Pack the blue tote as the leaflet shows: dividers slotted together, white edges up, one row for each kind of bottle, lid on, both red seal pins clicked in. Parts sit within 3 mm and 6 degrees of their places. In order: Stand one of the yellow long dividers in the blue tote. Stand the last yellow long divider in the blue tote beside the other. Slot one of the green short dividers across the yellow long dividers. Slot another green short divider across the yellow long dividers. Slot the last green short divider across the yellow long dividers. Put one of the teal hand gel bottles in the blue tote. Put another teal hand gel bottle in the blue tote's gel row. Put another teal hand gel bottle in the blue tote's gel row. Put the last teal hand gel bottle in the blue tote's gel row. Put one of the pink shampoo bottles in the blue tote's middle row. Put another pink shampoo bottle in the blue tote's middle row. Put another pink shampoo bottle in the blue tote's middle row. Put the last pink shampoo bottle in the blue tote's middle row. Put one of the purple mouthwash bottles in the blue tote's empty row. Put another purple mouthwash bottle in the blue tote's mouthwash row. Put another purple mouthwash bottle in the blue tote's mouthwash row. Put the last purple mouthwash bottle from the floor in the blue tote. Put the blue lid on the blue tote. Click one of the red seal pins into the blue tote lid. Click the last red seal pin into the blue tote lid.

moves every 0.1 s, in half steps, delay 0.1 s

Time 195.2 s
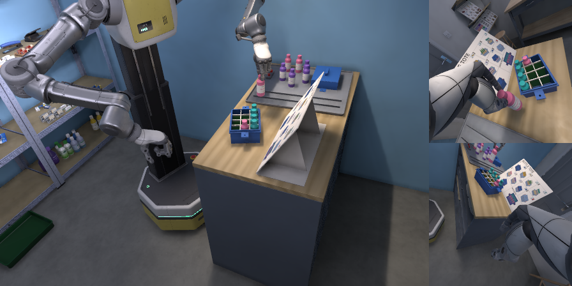C538 R431679463500600500593500536031t513518634i516583635m507547580r489544571e332597480 L534665572500600500487500599007t516465634i516433635m507451568r489453560e545592682

L456486428499538502500t501477491
L456486428499538502500t501477491
L455484430500538500500t501477492e526494414
L455484430500538500500t501477492e524490410
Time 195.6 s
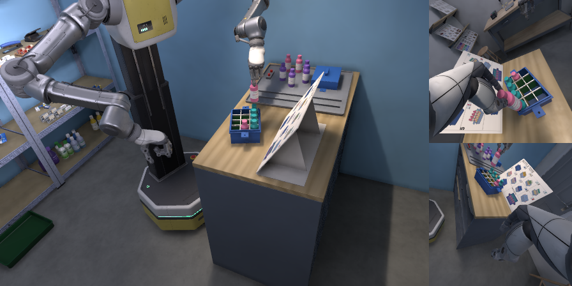C538 R431679463500600500593500536031t513518634i516583635m507547580r489544571e332597480 L525663557500600501516499599007t516465633i516432635m507451568r489453560e551593665

L455484433499538502500t501477492e518490409
L460492438499536502500t501477491e513490413
L464502447500536500500t501477491
L474512462498532499500t501477491
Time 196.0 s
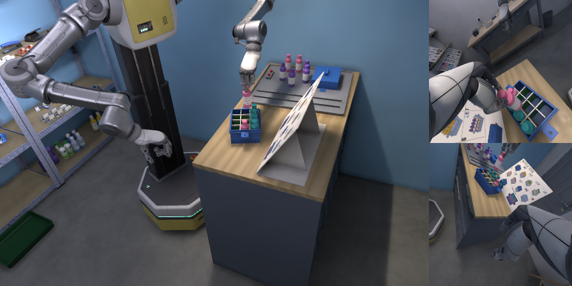C538 R430679463500600500593500536031t513518634i516583635m507547580r489544571e332597480 L516662543500600501543499590007t516465634i516433635m507451568r489453560e554591646

L483518474497526501500t501477491i505524490
L488526484499524502500t501477492
L492530491500522500500t501477492
L495532497500520500500t501477492i500524490
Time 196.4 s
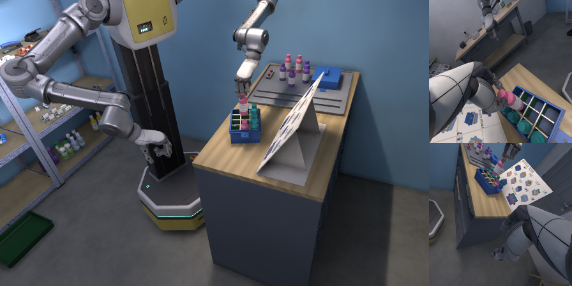C538 R430679463500600500593500536031t513518634i516583635m507547580r489544571e331597481 L513668538500600500559500581007t516465634i522433635m507451568r489453560e554592638

L497528501500516500500t501477491
L499514502t502476491
Lt502476491
Lt502476491i504523491
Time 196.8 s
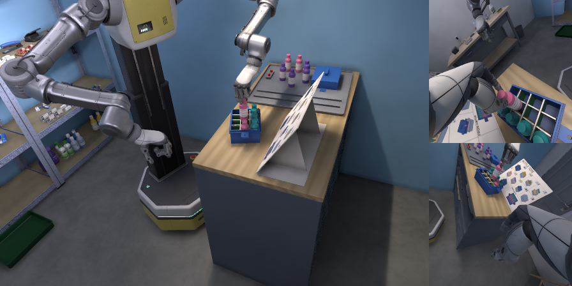C538 R430679463500600500593500536031t513518634i516583635m507547580r489544571e332597481 L513672538500600500565500576008t516466634i517433635m507451568r489453560e553593635

L500498504t502476491
Lt502476491
Lt502476491
Lt502476491
L500500504t502476491
Lt502476491
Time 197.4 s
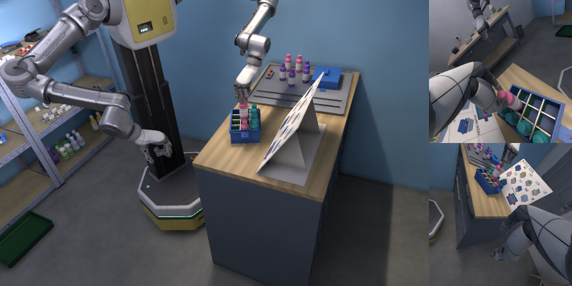C538 R430679463500600500593500536031t513518634i516583635m507547580r489544571e332597481 L513672538500600500565500576008t516466634i517433635m507451568r489453560e553593636

Lt502476491
Lt501476491
Lt501476491
L501502503t501476491
L502510501t501476491
L501518503499502502500t501476491
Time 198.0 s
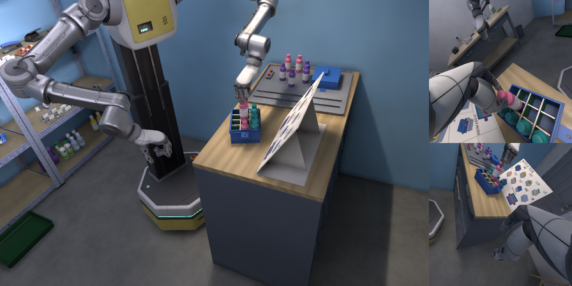C538 R430679463500600500593500536031t513518634i516583635m507547580r489544571e332597481 L513673538500600500565500576008t516466634i517433635m507451568r489453560e553593636

L501520503t501476491
L501522503498500499500t501476491
L499524502t501476491
L498530503t501476491
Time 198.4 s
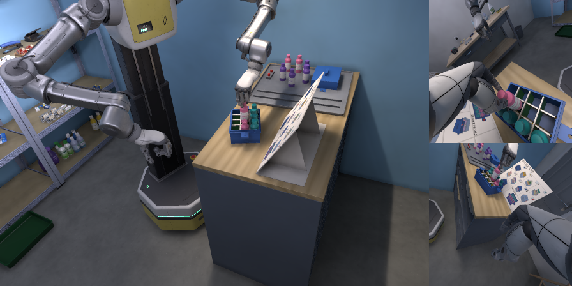C538 R430679463500600500593500536031t513518634i516583635m507547580r489544571e332597481 L514678538500600500565500576008t516466634i517433635m507451568r489453560e552597635

L498540503t501476491
L499546502t501476491
L501548503t501476491
L500544504t501476491
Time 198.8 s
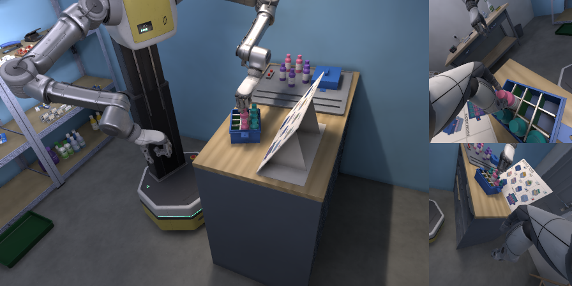C538 R430679463500600500593500536031t513518634i516583635m507547580r489544571e332597481 L514687538500600500565500576008t516466634i517433635m507451568r489453560e550603634

L498534503t501476491
L499520502t501476491
L499510502t501476491
Lt501487496i502512496
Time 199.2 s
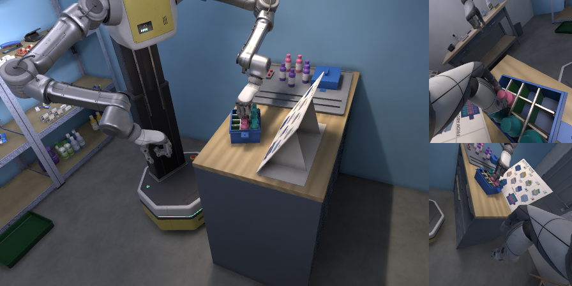C538 R430679463500600500593500536031t513518634i516583635m507547580r489544571e332597481 L514694538500600500565500576008t516466634i517433635m507451568r489453560e549606633

Lt500501500i500501500
L501496503i500499500
hold
Lt500500499i500499500
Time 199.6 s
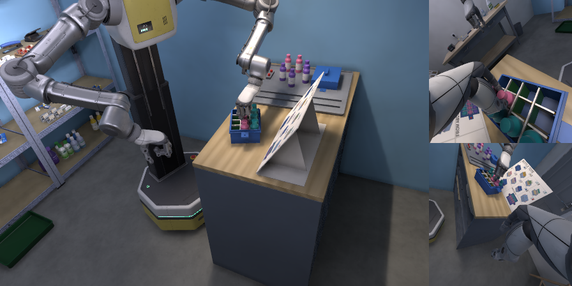C538 R430679463500600500593500536031t513518634i516583635m507547580r489544571e332597481 L514694538500600500565500576011t516468634i516431635m507451568r489453560e549606633

L498498503t500501500
Lt499503500i500497500
Lt499504500
L499486502500496500500t500502500
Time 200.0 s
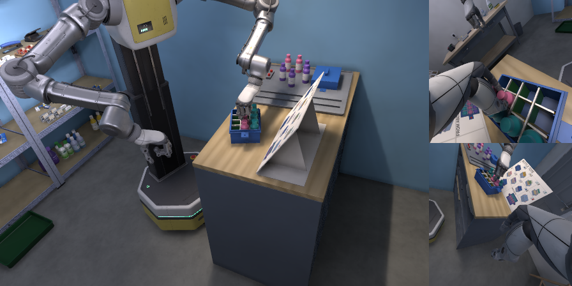C538 R430679463500600500593500536031t513518634i516583635m507547580r489544571e332597480 L514694538500600500565500576015t515470634i516429635m507451568r489453560e549606633

L499462502500488500500t500502500m500501505r500502505
L506450517500478500500i500499500m500501506r500503507
L520456546500468500500m500500506r500503507
L534470570499464502500i500499500m500500504r500501506
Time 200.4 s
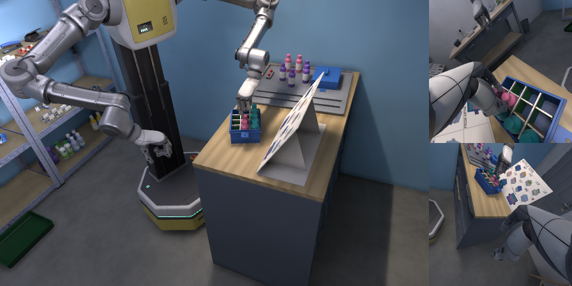C538 R430679463500600500593500536031t513518634i516583635m507547580r489544571e332597480 L516685542500600500552500585017t515472634i516427635m507452573r489456567e550604642

L543488589499464502500
L547498599500462500500m500500502r500500503
L549502600500462500500m499500502
L549502600500462500500m499500502
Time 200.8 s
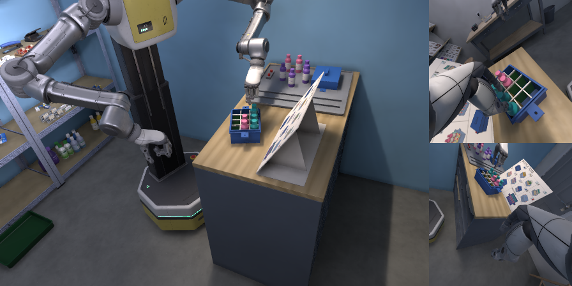C538 R431679463500600500593500536031t513518634i516583635m507547580r489544571e332597481 L525683561500600500527501596017t515472634i517426635m507452576r489456571e548603667

L549502600500462500500m500500502
L548502601500462500500m500500502
L548502601500462500500m500500502
L547502599501464498500m500500502
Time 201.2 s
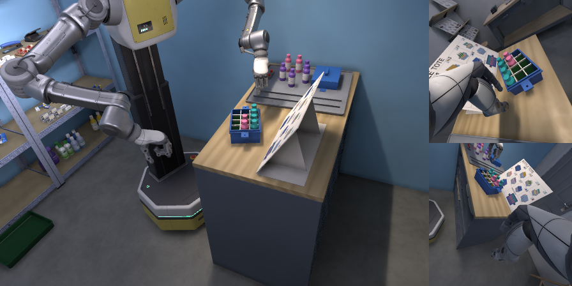C538 R431679463500600500593500536031t513518634i516583635m507547580r489544571e332597480 L536683582499600499499501600017t515472634i517426635m507453578r489456571e540599689

L549502600501464498500m500500502
L549502600500462500500
L548502601500462500500
L548502601501462498500
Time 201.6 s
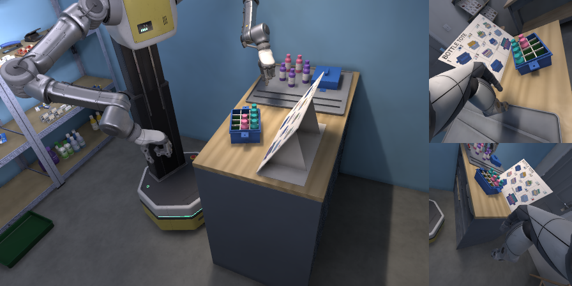C538 R431679463500600500593500536031t513518634i516583635m507547580r489544571e332597480 L547684602499600499472501596017t515472634i517426635m507453580r489456571e531593705

L548502601501462498500
L548502601501462498500
L547502599500462500500e458480545
L549502600502462501500
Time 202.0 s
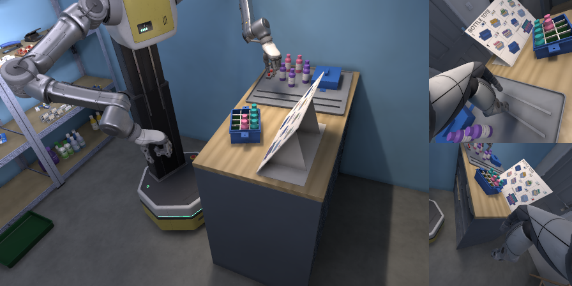C538 R431679463500600500593500536031t513518634i516583635m507547580r489544571e332597480 L557684623500600499447501585017t515472634i517426635m507453580r489456571e521588717

L549500600503462499500
L548500601501462498500
L548502601501460498500
L548502601501460498500
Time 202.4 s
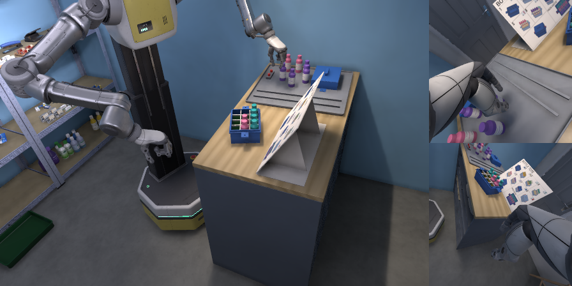C538 R431679463500600500593500536031t513518634i516583635m507547580r489544571e332597480 L568684644499600499425500566017t515472634i517426635m507453580r489456571e512585725

L548500601503462499500
L548500601503462499500
L549502600501462498500
L547502599501462498500e479504513
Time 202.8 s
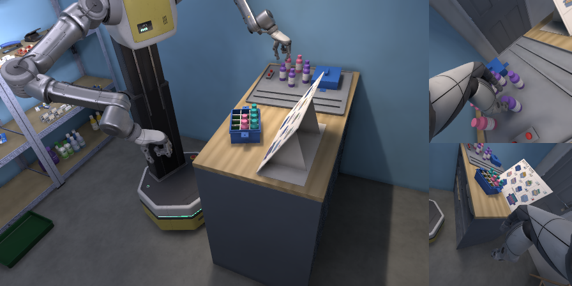C538 R431679463500600500593500536031t513518634i516583635m507547580r489544571e332597480 L579684665500600499410500543017t515472634i517426635m507453580r489456571e505585730

L544502599503462499500e486502508
L542502591503464499500e490502506
L536506578501468498500e497510501
L526510559501474498500e498516499
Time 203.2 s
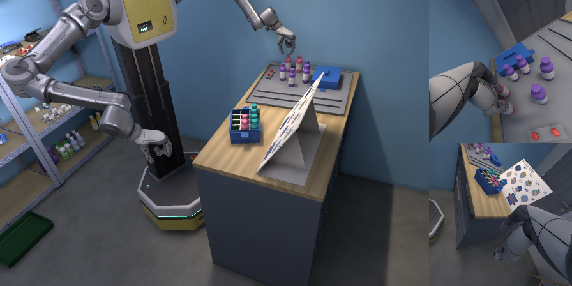C538 R431679463500600500593500536031t513518634i516583635m507547580r489544571e332597480 L588685683500600499402500519017t515472634i517426635m507453580r489456571e503585731

L517512539503480499500e497524498
L506510522503486499500e499520497
L501504510e498512499
L498500503
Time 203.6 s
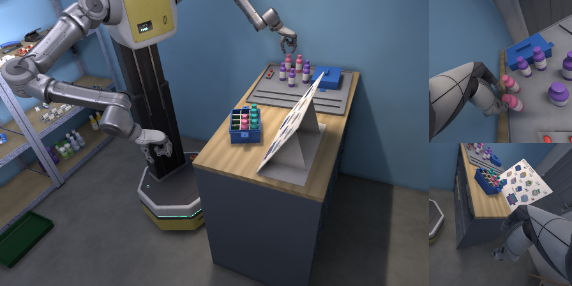C538 R431679463500600500593500536031t513518634i516583635m507547580r489544571e332597480 L591687689500600500400500509017t515472634i517426635m507453580r489456571e503588731

hold
hold
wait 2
L496496500
hold
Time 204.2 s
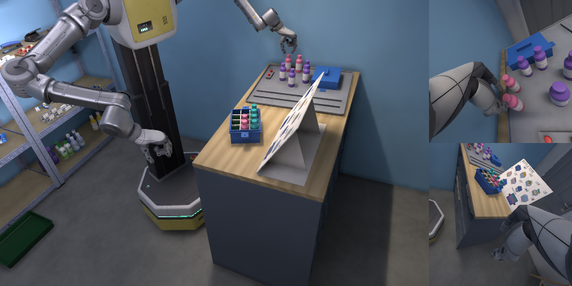C538 R431679463500600500593500536031t513518634i516583635m507547580r489544571e332597480 L590687689500600500400500509017t515472634i517426635m507453580r489456571e502588731

hold
hold
L498512499
L498524499
L497528501
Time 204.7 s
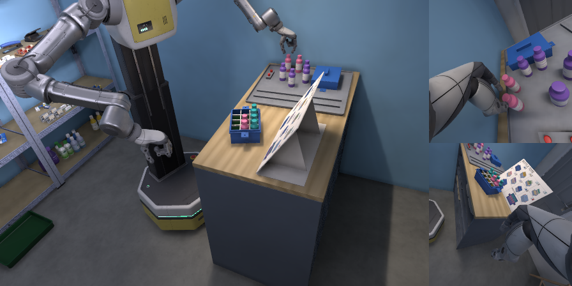C538 R431679463500600500593500536031t513518634i516583635m507547580r489544571e332597480 L590689689500600500400500509017t515472634i517426635m507453580r489456571e502591730

L497524501t500499500i500501500
L497514501t501496500i500504500
L497504501
Li500504500
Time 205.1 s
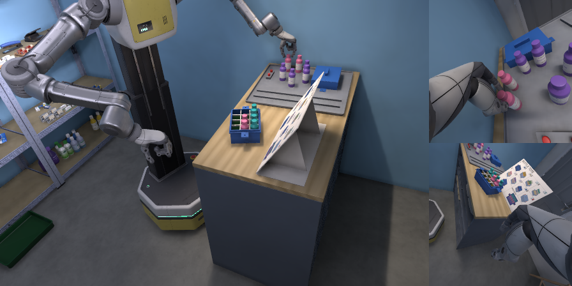C538 R431679463500600500593500536031t513518634i516583635m507547580r489544571e332597480 L590694689500600500400500509014t515470634i517428635m507453580r489456571e502595730

Lt501497500i500505500
hold
Li499500500
Lt500493498i501508497m500500499r500500499
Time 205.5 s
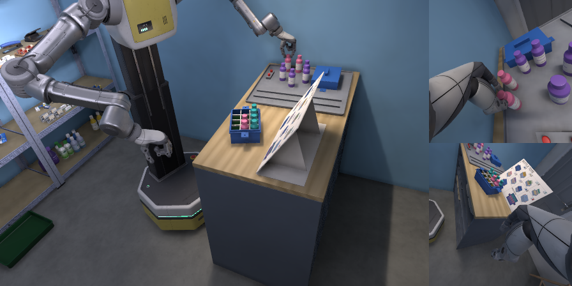C538 R431679463500600500593500536031t513518634i516583635m507547580r489544571e332597480 L590694689500600500400500509010t516468634i517431636m507453580r489456571e502595730

L497494501t501484495i503518494m500500496r500500497
L498474499499502502500t502477491i504525490
L498446496500506500500t502477492m500500497r500500497
L499420486500510500500t502477492i504523491m500500497r500500497
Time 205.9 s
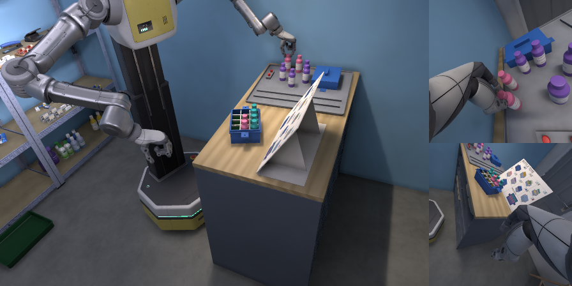C538 R431679463500600500593500536031t513518634i516583635m507547580r489544571e332597480 L590690688500600500400500510007t516466633i517433635m507453577r489456568e502589731

L500406472500512500500t502477492m500500497r500500497
L502408448500514500500t502477492m500500497r500500497e532406488
L502420428500514500500t502477492m500500497r500499497e539416476
L505438411499514502500t502477491m500500497r500499497
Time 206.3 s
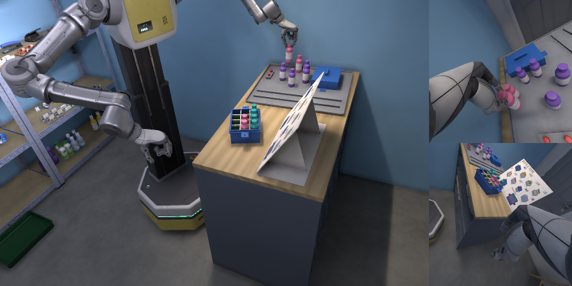C538 R431679463500600500593500536031t513518634i516583635m507547580r489544571e332597480 L591672680500600500402500519007t516466634i517434635m507452573r489456565e508571729

L507454403499514502500t502477491m500500497r500499497
L508470398500512500500t502477492m500500497r500499498
L504482396500512500500t501477492m500500497r500499498
L502488393498512499500t501477492m500499498r500499499
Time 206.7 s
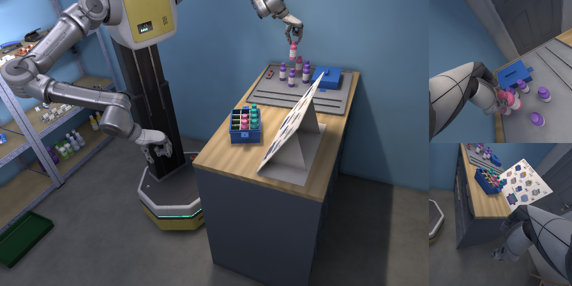C538 R431679463500600500593500536031t513518634i516583635m507547580r489544571e332597480 L593664659500600500404500528007t516466633i517433635m507452570r489455561e519565720

L502490393498510499500t501477492r500499499
L494490393500510500500t501477492
L487490394500512500500t501477492
L481490392498514499500t501477492
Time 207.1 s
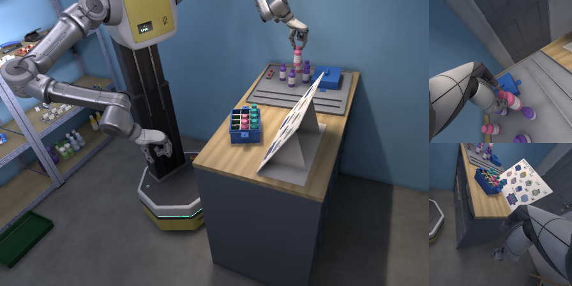C538 R431679463500600500593500536031t513518634i516583635m507547580r489544571e332597480 L593663636500600501407500536008t516466633i517434635m507451568r489454560e528572711

L476490394498514499500t501477492
L467490396498512499500t501477492
L461490399498512499500t501477492
L453492401499512502500t501477492
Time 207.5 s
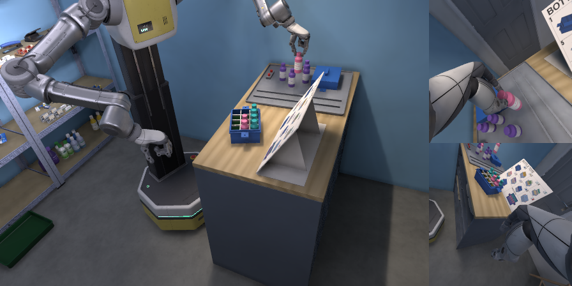C538 R431679463500600500593500536031t513518634i516583635m507547580r489544571e332597480 L587661613500600500410500544008t516466633i517434635m507451568r489454560e534587703

L446492405499514502500t501477492
L442492409498514499500t501477492
L435492412498512499500t501477492e521550443
L429492418499512502500t501477492e519548439
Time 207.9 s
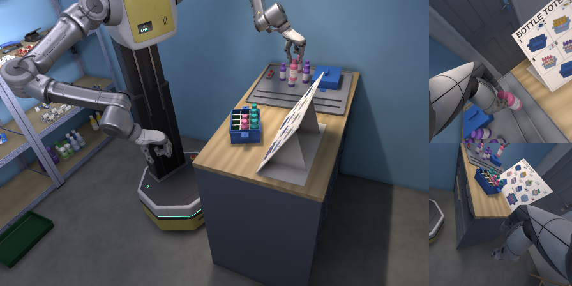C538 R431679463500600500593500536031t513518634i516583635m507547580r489544571e332597480 L576660592500600500415500553008t516466633i517434635m507451568r489454560e538599692

L425492422500512500500t501477492e515550437
L419494428500512500500t501477492
L415492431499512502500t501477492
L412492436499512502500t501477492
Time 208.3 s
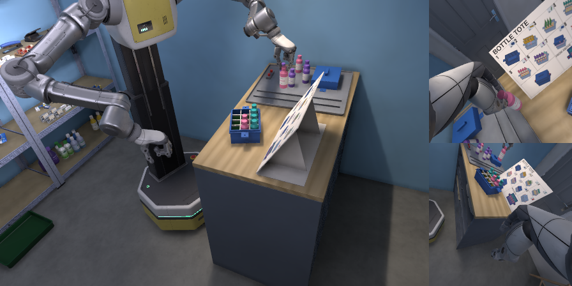C538 R431679463500600500593500536031t513518634i516583635m507547580r489544571e332597480 L559659575500600500420500560008t516466633i517434635m507451568r489454560e541610679

L409494441500512500500t501477492
L406494444500512500500t501477492
L404494447500512500500t501477492e500542424
L404496450499512502500t501477492e496538422
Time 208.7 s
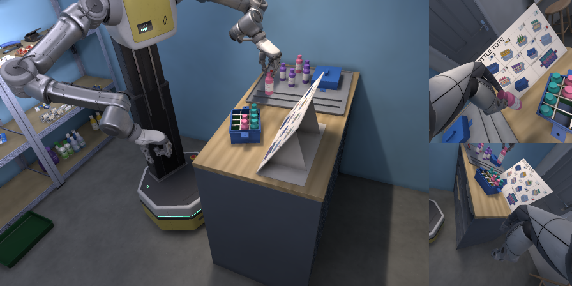C538 R431679463500600500593500536031t513518634i516583635m507547580r489544571e332597480 L540658562500600500426500567008t516466633i517434635m507451568r489454560e541620664

L408500452499510502500t501477492e490540421
L416512457500510500500t501477492e483540428
L429526464500512500500t501477492
L448540475499512502500t501477492
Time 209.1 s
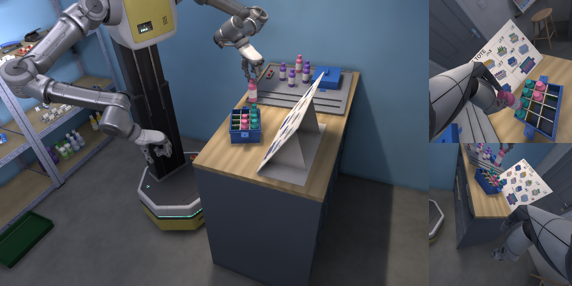C538 R430679463500600500593500536031t513518634i516583635m507547580r489544571e332597480 L521660552500600500431500573008t516466633i517434635m507451568r489454560e537629650

L467550486499510502500t501477492
L482548495t501477492
L493540500500504500500t501477492
L498522503t501477492
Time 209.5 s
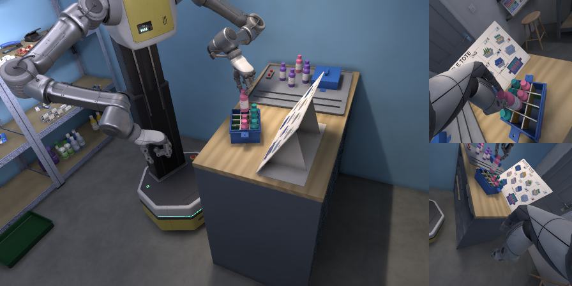C538 R430679463500600500593500536031t513518634i516583635m507547580r489544571e332597480 L514670548500600500436500576008t516466633i517434635m507451568r489454560e533634649

Lt501477492
L501498503t501477492
Lt500477492
Lt500477492
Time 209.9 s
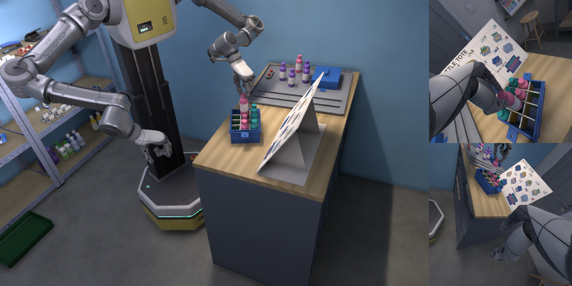C538 R430679463500600500593500536031t513518634i516583635m507547580r489544571e332597480 L514672548500600500436500577008t516466633i517434635m507451568r489454560e533634649

Lt500477492
Lt500477491
L501498505t500477491
Lt500477492
L501498503t500477492
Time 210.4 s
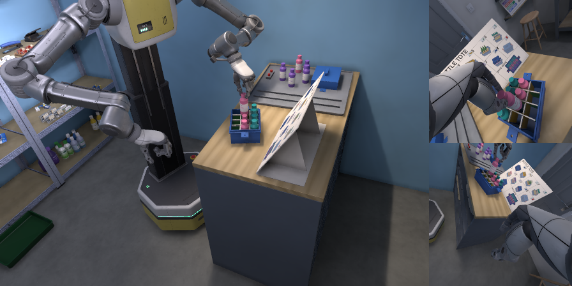C538 R430679463500600500593500536031t513518634i516583635m507547580r489544571e332597480 L515672549500600500436500577008t516466633i517433635m507451568r489454560e533634650

Lt500477492
Lt500477492
L501502503t500477492
L501510503t500477492
L500518504t500477491e500502504
